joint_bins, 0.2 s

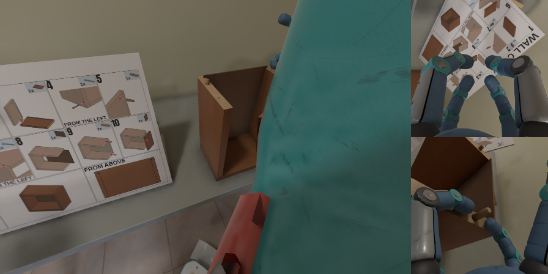R joints -53 23 43 121 126 -75 3, 153 -434 230, 74 62 -24, 64 -77 0, 21, tips 0 -17 110, 88 0 115, 0 17 110, -92 0 112. L joints 61 57 -46 125 73 -74 -62, 440 127 342, 38 -44 -82, 76 65 1, 23, tips 0 18 123, 18 0 123, 0 -18 123, -18 0 123. Torso joints 576. Base. Head -60 45. Camera 117 -70 353, 36 -61 -71, -86 -51 0

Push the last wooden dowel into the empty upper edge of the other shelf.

127 128 129 127 129 127 127 47 128 128 129 131 128 126 128 128 129 127 128 128 128 128 128 128 128 128 128 47 128 128 128 128 128 128 128 128 128 128 128 128 128 128 128 128 128 128
